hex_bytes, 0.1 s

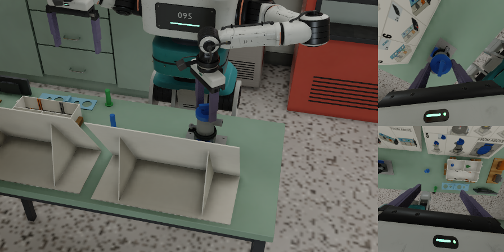R -345 779 1288, 0 100 0, -96 0 29, 128. L 62 943 1165, 0 100 0, -49 0 87, 66. Base. Camera 1085, 0 65 76, 100 -1 0

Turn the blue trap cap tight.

8008008008008008000007FF7FE8058027FFAC88F8800800800
